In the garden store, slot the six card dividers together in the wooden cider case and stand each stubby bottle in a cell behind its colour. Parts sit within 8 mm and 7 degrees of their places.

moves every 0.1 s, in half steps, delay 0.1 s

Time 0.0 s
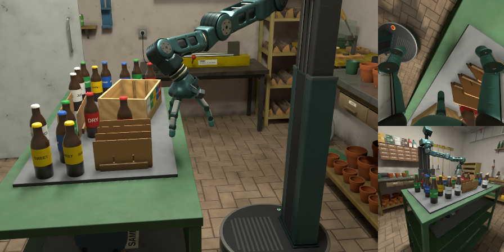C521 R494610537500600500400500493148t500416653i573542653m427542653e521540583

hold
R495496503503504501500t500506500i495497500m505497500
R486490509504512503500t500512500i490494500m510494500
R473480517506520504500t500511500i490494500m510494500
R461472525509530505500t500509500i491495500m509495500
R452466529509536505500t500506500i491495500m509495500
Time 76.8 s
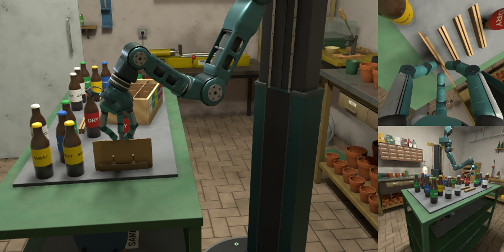C521 R446611514498597522580488558022t500481652i516509652m483510653e513583540

R500524500t500505500i496498500m504497500
R500510500i496497500
Rt500505500i496497500m505497500
Rt500505500i495497500m505497500
Ri495497500m505497500
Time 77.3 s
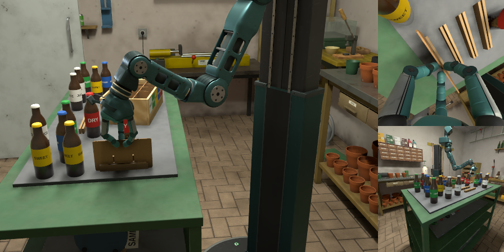C521 R447615514498597522580488558010t500487652i512507653m488507653e514584540

Rt500505500i495497500m505497500
Rt500505500i500500499m506497499
Rt500506500
R500500500t500505497i491495495m508495495
R500488500t500515490i476486485m521488485
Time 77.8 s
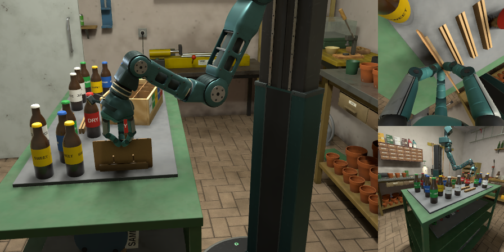C521 R447615514498597522580489558004t500492653i512507653m493504654e514584540

R500470500t500524482i465480472m531482472
R498450501t500526481i463479467m534480467
R498436505500500500500
R492418515500502500500
R483404526
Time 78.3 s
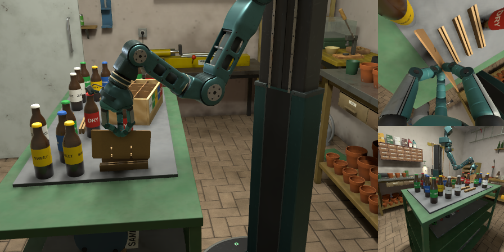C521 R446603514497598522581489558000t500495650i509505652m494503652e509581538

R476404542500504500500
R469414556497506499500
R464426570497506499500
R460436580498506501500
R462448588497506504500
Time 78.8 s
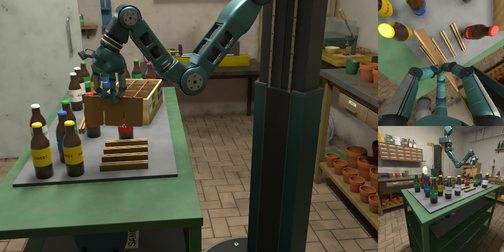C521 R439581528498598520583490555000t500495650i509505652m494503652e494571542

R463456595495508504500
R466464598495508504500
R470470600495506504500
R473476603497506504500
R477480606498506501500
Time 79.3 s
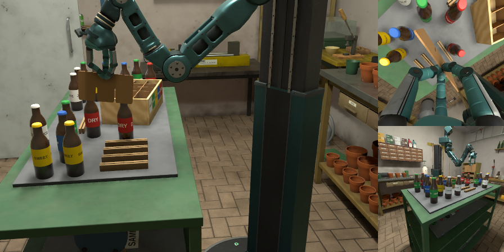C521 R429570553496599516586496550000t500495650i509505652m494503652e485566557

R482484608498506501500
R487486610498506501500
R494490609497504499500
R498492609496504497500
R505496610496504497500
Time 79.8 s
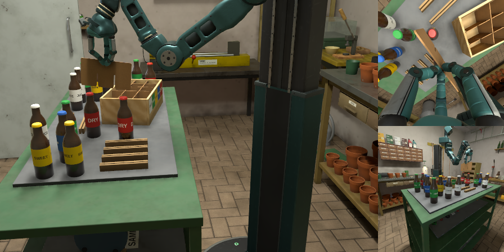C521 R426567582497599514589496546000t500495650i509505652m494503652e483560576

R510498610498504496500
R513504609498504496500
R517510607496504497500
R524524604
R526536598497504499500
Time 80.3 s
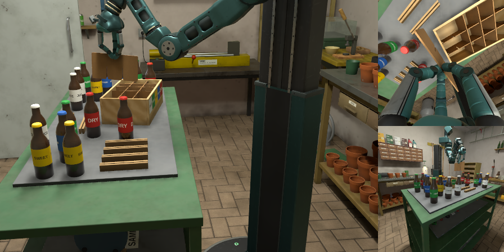C521 R429568611501599511590495543000t500495650i509505652m494503652e487557593

R523554578
R518566558498502501500
R511560532
R503542512
R501522502
